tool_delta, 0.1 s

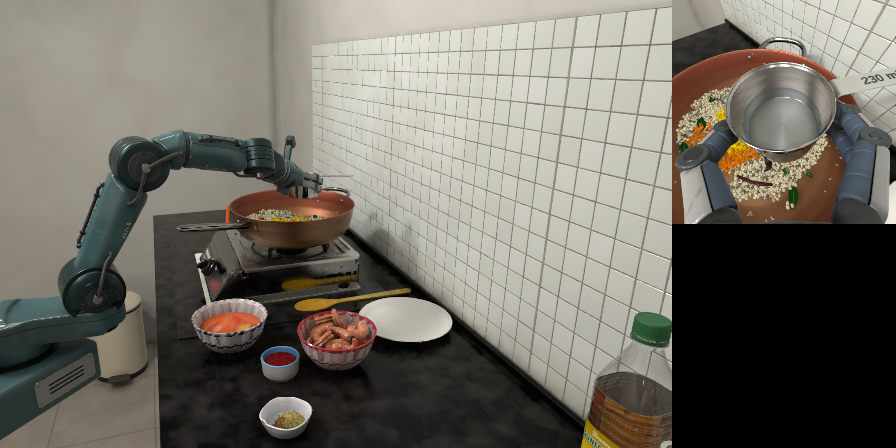R -80 284 1203, 34 44 83, 93 -5 -35, 68, tips 0 -43 122, 10 40 123, -10 38 123. Camera 536, 0 30 95, 100 0 0

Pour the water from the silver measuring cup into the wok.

R499502499495492490485t500523497i500481498m500481498
